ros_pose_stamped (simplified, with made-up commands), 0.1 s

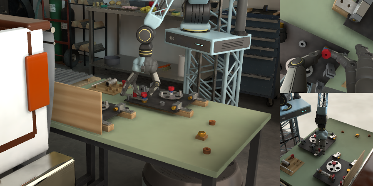R 505 131 73, 0 0 -100, 67 -74 0, 24, tips 0 -25 175, 30 98 175, 0 22 177, -30 100 174. Base. Camera 1646 1549 674, -59 -75 -32, -79 61 2
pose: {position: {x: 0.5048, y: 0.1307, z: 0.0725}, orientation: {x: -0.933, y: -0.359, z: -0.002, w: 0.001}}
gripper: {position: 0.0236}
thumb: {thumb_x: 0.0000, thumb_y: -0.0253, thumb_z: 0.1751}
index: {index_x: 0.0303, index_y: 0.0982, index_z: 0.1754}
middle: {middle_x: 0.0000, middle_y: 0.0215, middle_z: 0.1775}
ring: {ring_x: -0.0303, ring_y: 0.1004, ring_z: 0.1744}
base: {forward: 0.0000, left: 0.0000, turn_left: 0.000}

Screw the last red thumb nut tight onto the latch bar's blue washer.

pose: {position: {x: 0.5052, y: 0.1310, z: 0.0716}, orientation: {x: -0.933, y: -0.359, z: -0.002, w: 0.002}}
gripper: {position: 0.0019}
thumb: {thumb_x: 0.0000, thumb_y: -0.0194, thumb_z: 0.1731}
index: {index_x: 0.0303, index_y: 0.0981, index_z: 0.1755}
middle: {middle_x: 0.0000, middle_y: 0.0105, middle_z: 0.1745}
ring: {ring_x: -0.0303, ring_y: 0.1001, ring_z: 0.1746}
base: {forward: 0.0002, left: 0.0000, turn_left: 0.000}
